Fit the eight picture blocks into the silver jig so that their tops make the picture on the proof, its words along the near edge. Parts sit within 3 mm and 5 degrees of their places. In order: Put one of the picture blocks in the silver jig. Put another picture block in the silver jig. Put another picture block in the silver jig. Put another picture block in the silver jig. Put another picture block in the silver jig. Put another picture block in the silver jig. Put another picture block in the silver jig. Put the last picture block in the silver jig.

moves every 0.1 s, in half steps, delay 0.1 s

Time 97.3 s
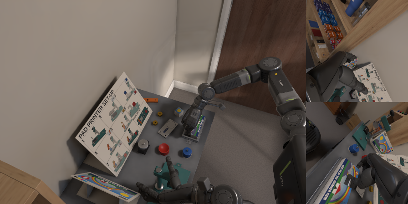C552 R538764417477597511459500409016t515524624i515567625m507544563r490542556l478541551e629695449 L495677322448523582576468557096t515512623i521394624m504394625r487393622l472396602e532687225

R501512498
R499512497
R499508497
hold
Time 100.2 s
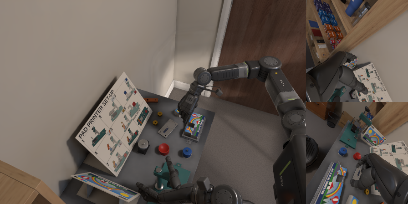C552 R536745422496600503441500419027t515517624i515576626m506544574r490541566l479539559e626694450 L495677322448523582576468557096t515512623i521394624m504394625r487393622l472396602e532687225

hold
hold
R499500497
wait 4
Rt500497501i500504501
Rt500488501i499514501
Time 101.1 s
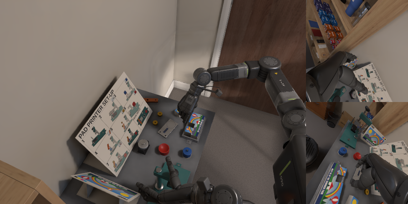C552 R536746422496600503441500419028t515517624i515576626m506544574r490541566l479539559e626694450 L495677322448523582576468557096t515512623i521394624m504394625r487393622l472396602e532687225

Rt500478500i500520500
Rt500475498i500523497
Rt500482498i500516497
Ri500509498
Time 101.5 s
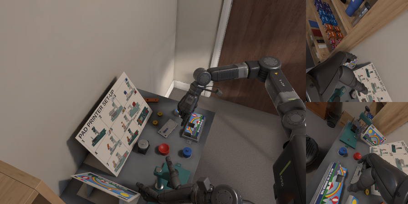C552 R536746422496600503441500419063t515493624i515600625m506544574r490541566l479539559e626694450 L495677322448523582576468557096t515512623i521394624m504394625r487393622l472396602e532687225

Rt500497499
hold
hold
hold
hold
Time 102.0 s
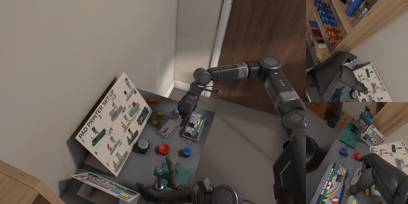C552 R536746422496600503441500419072t515488623i515606624m506544574r490541566l479539559e626694450 L495677322448523582576468557096t515512623i521394624m504394625r487393622l472396602e532687225

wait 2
R493500523497504496500t500511502i500489502
R487506551495508493500t500516501i500483500e480502499
R478514578490514489500t500515498i500484497
R473524594487518485500t500511493i500488489
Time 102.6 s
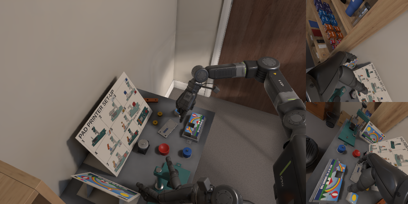C552 R534747429499600501438500421052t515500625i515591625m506544574r490541566l479539559e624694449 L495677322448523582576468557096t515512623i521394624m504394625r487393622l472396602e532687225

R473532598485520484500t500510487i501489484
R475538590485518484500t501510485i501491487
R484542561490514489500t500505491i500497493
R492542530493510492500t500504495i499501500
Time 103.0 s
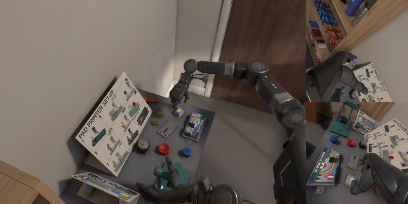C552 R529754447509599489428499430031t516514610i516577608m506544574r490541566l479539559e614699448 L495677322448523582576468557096t515512623i521394624m504394625r487393622l472396602e532687225

R500526509t500505498i500497499m500500499r500500499
Rt500502498i500498499m501500500r500499500
Rt500502500i500498499
Rt501499499i500501500m500500501r500500501
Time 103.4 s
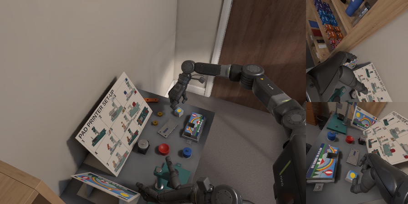C552 R529759450511598487426499432027t516518607i516576607m506544574r490540566l479539559e609702447 L495677322448523582576468557096t515512623i521394624m504394625r487393622l472396602e532687225

R501498498
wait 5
R502494496
hold
hold
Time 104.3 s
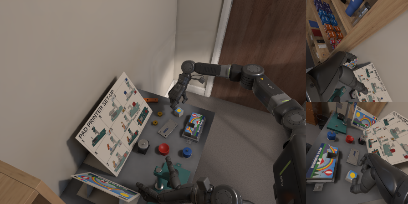C552 R529759450511598487426499432028t517517606i516577607m506544575r490540566l479539559e609702447 L495677322448523582576468557096t515512623i521394624m504394625r487393622l472396602e532687225

hold
R503524499
R501550498
R502562496
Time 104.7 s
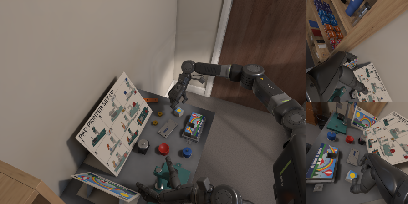C552 R529760450511599487426499433028t517517606i516577607m506544575r490540566l479539559e609703447 L495677322448523582576468557096t515512623i521394624m504394625r487393622l472396602e532687225

R501550498
R503526499
R502508496
hold
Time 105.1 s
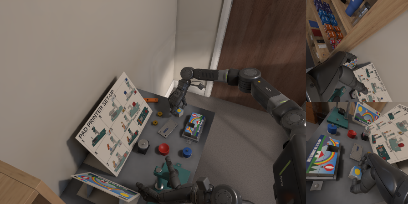C552 R529771450511598487426499432028t517517606i516577607m506544575r490540566l479539559e608707445 L495677322448523582576468557096t515512623i521394624m504394625r487393622l472396602e532687225

hold
hold
Rt500505500i500495500
hold
Ri500495500
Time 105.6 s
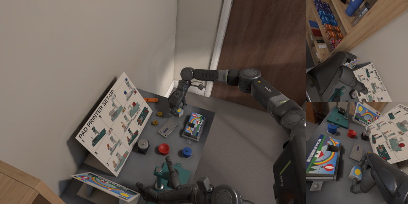C552 R529771450511599487426499432027t516518606i516576607m506544575r490540566l479539559e608707445 L495677322448523582576468557096t515512623i521394624m504394625r487393622l472396602e532687225

Rt500502500i500495500
Ri500495500
Rt501501500i501495500
Rt500499499i500499499m500500499r500500499
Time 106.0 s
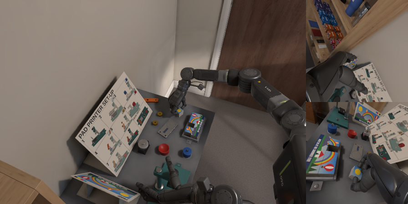C552 R529771449511599487426499432019t516522607i517569608m506544575r490540566l479539559e608707445 L495677322448523582576468557096t515512623i521394624m504394625r487393622l472396602e532687225

Rt500502499i500498499m500500497r500500497l500500499
Rt500505499i501496498l501500497
Rm500500497r500500497
R501484498t500506499i501493498m500500497r500500497l501501497
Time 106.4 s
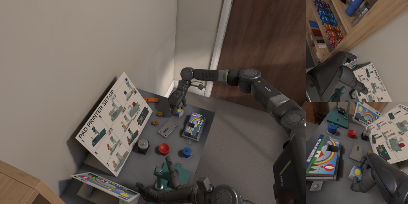C552 R529771450511599487426499432018t517523606i517568607m506544572r490540564l479539558e608707445 L495677322448523582576468557096t515512623i521394624m504394625r487393622l472396602e532687225

R501464498m500500497r500500497e504480506
R502448492500508500500m500500497r500500497l500500498
R504446478501522498500i501493498m500500497r500500497l500500498
R507456463501532498500
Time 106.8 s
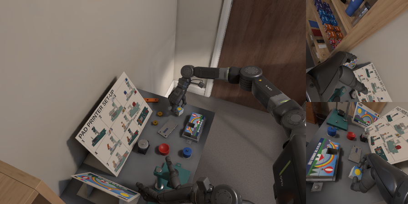C552 R529765449511598487425499434018t517523607i517568608m506544569r490540561l479540555e609704446 L495677322448523582576468557096t515512623i521394624m504394625r487393622l472396602e532687225

R509470453500536500500t500506497m500500497r500501497l500501498
R509484449499538502500
R509490449500538500500m500500497l500501498
R506490450500538500500
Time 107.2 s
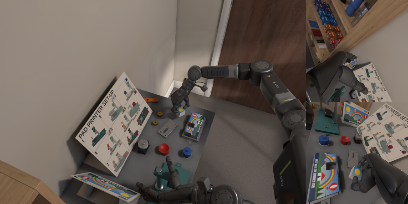C552 R530759441508599485411500454018t517523607i517568608m506544565r490541558l479540552e620698449 L495677322448523582576468557096t515512623i521394624m504394625r487393622l472396602e532687225

R506490450500538500500i501492497m500501498r499501499l500501499
R507492452499538502500
R507494452499538502500
R507494452500538500500r500502499
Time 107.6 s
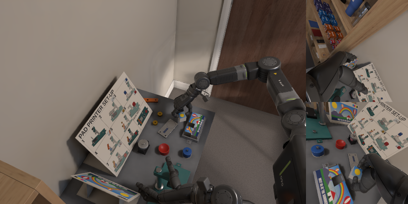C552 R531758431504599484402500478018t517523607i517568608m506545563r490542556l478542551e628694450 L495677322448523582576468557096t515512623i521394624m504394625r487393622l472396602e532687225

R508494451498538499500
R508494451498538499500
R508494451500540500500
R507494448500540500500
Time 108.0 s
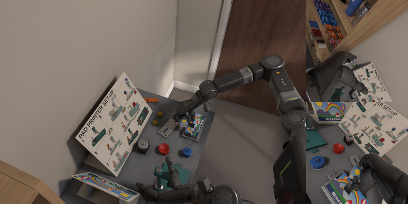C552 R532757422499598483400500504018t517523607i517568608m506545563r490543556l478542551e631693450 L495677322448523582576468557096t515512623i521394624m504394625r487393622l472396602e532687225

R505494443500538500500
R505502447500536500500
R504512455500534500500
R502514472500524500500
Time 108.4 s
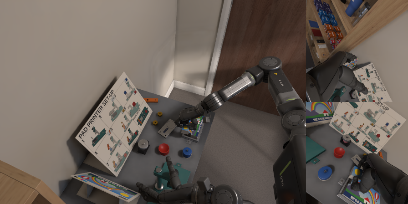C552 R533757411495598484405500530018t517523607i517568608m506545563r490543556l478542551e627695449 L495677322448523582576468557096t515512623i521394624m504394625r487393622l472396602e532687225

R502508486500512500500
hold
hold
hold
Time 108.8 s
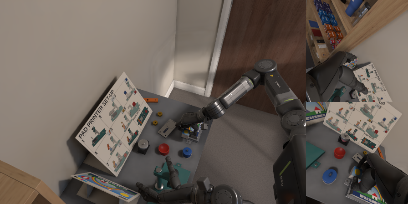C552 R533759408493598484409500541018t517523607i517568608m506545563r490543556l478542551e624698449 L495677322448523582576468557096t515512623i521394624m504394625r487393622l472396602e532687226

R500508500
R499518502500498500500
R500526500
R502524501
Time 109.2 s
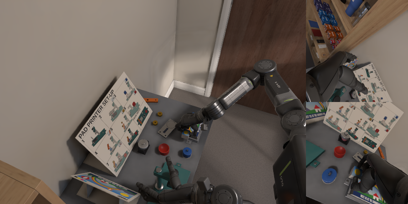C552 R533762408493598484408500540018t517523607i517568608m506545563r490543556l478542551e624698449 L495677322448523582576468557096t515512623i521394624m504394625r487393622l472396602e532687226

R507514508
R516506519
R519498525
R517498524
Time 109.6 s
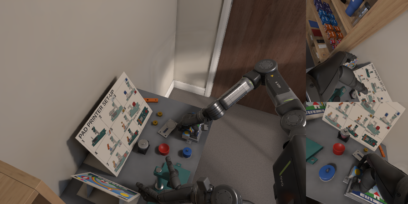C552 R535765411493598484408500540018t517523607i517568608m506545563r490543556l478542551e626698449 L495677322448523582576468557096t515512623i521394624m504394625r487393622l472396602e532687226

R516498519
R513498515
R511498510
R506498505
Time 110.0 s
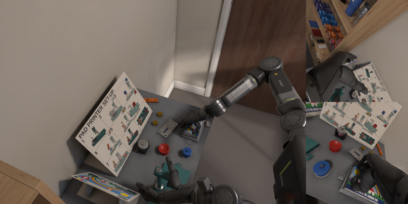C552 R538765415493598484408500540018t517523607i517568608m506545563r490543556l478542551e630695449 L495677322448523582576468557096t515512623i521394624m504394625r487393622l472396602e532687226

R504500502
R502502501
hold
R500504500
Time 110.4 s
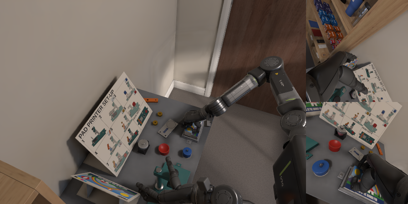C552 R538765415493598484408500540018t517523607i517568608m506545563r490543556l478542551e631694449 L495677322448523582576468557096t515512623i521394624m504394625r487393622l472396602e532687226

R498506499
R498508499
hold
R501502498
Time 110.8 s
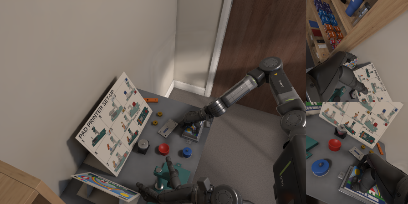C552 R538767415493598484408500540018t517523607i517568608m506545563r490543556l478542551e630695449 L495677322448523582576468557096t515512623i521394624m504394625r487393622l472396602e532687226

hold
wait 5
Rt500503499i501496498
Rt501500500i500499500
Rt500499500i500501500
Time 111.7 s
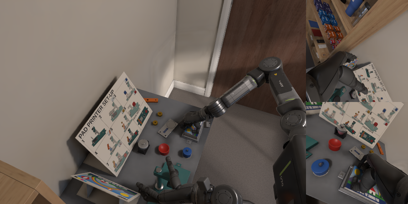C552 R538767415493598484408500540018t517523607i517569608m506545563r490543556l478542551e630695449 L495677322448523582576468557096t515512623i521394624m504394625r487393622l472396602e532687226

Rt500498500i500502500
Rt499497500i499503500
Rt498493500i499508499m500499505r500499502l500499501
Rm500498507r500498506l501498505
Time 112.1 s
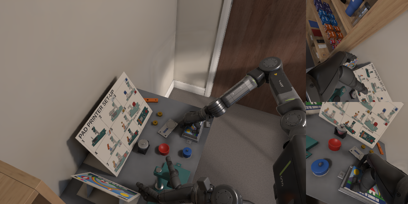C552 R538767415493598484408500540022t517521607i517571608m506545563r490543556l478542551e630695449 L495677322448523582576468557096t515512623i521394624m504394625r487393622l472396602e532687226

Rt499495500m500499509r500498504l500499504
Rm500500506r500498506l500499503
Rt500498500m500501504r500499505l501498503
R501492498m500500502
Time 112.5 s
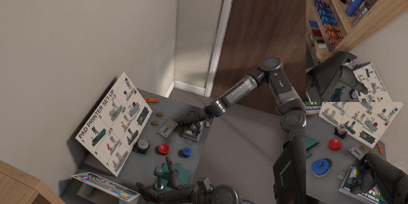C552 R538767415493598484408500540029t516516607i516577607m506543572r490540562l478540555e630695449 L495677322448523582576468557096t515512623i521394624m504394625r487393622l472396602e532687226

R501480498l501499502
R499468497t500500499m500500501r500500501l500500501
R499462497502498501500t500501500r500500501
R496452500502492501500l500501501
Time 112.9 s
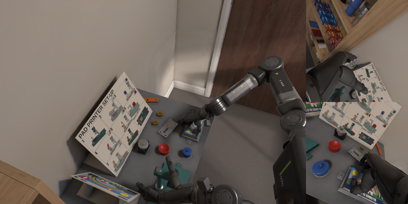C552 R538763415493598484408500540030t516515607i516577607m506543574r490540565l479538558e631694449 L495677322448523582576468557096t515512623i521394624m504394625r487393622l472396602e532687226

R490436506503480499500t500501500
R483424512503472499500l500501501
R479422516503466499500
R476424517500464500500
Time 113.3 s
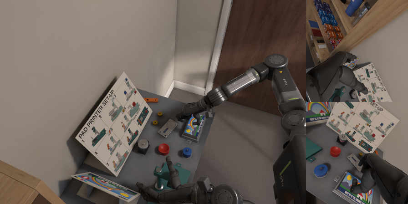C552 R536750417496599485404500526029t516516607i516577607m506544574r490540566l479539559e633691449 L495677322448523582576468557096t515512623i521394624m504394625r487393622l472396602e532687226

R475426519497462501500
R474432523496462500500
R475440530494464499500
R484470534491464500500
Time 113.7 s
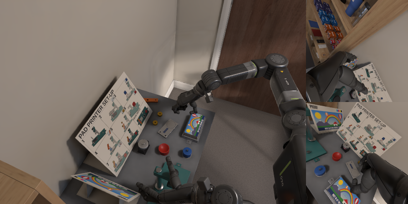C552 R531737422500598482400500501029t516517607i516577607m506544574r490540566l478539559e632690450 L495677322448523582576468557096t515512623i521394624m504394625r487393622l472396602e532687226

R498520537489464499500
R510550540491468500500
R513550537494478499500
R511528528496486500500
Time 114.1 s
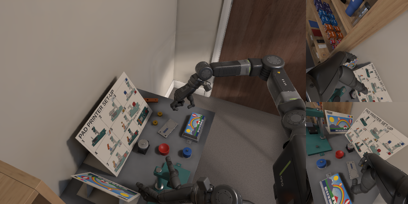C552 R530741430505597476402500478029t516517607i516577607m506544574r490540566l478539559e628692450 L495677322448523582576468557096t515512623i521394624m504394625r487393622l472396602e532687226

R506510512
hold
hold
hold
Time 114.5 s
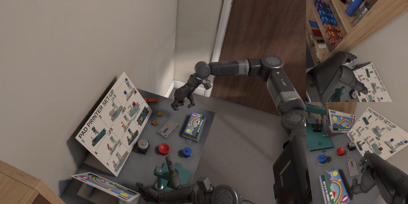C552 R531743433506597475403499474029t516517607i516577607m506544574r490540566l478539559e628693450 L495677322448523582576468557096t515512623i521394624m504394625r487393622l472396602e532687225

hold
R503498499
hold
hold
hold
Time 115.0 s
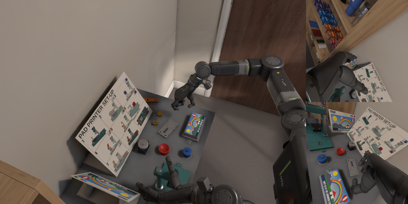C552 R531743433506597475403500474029t516517607i516577607m506544574r490540566l478539559e628693450 L495677322448523582576468557096t515512623i521394624m504394625r487393622l472396602e532687225

hold
hold
hold
hold
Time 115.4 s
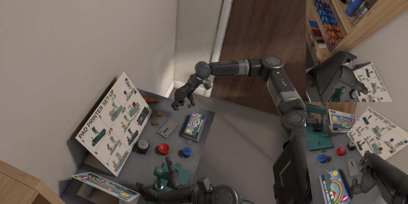C552 R531743433506597475403500474029t516517607i516577607m506544574r490540566l478539559e628693450 L495677322448523582576468557096t515512623i521394624m504394625r487393622l472396602e532687225

hold
hold
hold
hold
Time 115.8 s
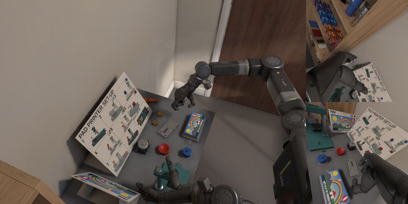C552 R531743433506597475403500474029t516517607i516577607m506544574r490540566l478539559e628693450 L495677322448523582576468557096t515512623i521394624m504394625r487393622l472396602e532687225

done
